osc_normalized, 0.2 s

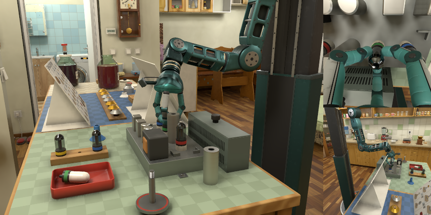R 452 -105 939, 12 2 -99, -77 -63 -11, 21, tips 0 -19 152, 16 9 152, -17 10 151. Base. Camera 1023 585 1215, -60 -76 -25, -78 63 -2

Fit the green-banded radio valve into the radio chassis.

[0.001, 0.000, 0.007, 0.000, 0.000, 0.000, 0.91, 0.000, -0.074, 0.049, 0.086, 0.049, 0.081, -0.082, 0.050, 0.071, 0.000, 0.000, 0.000]
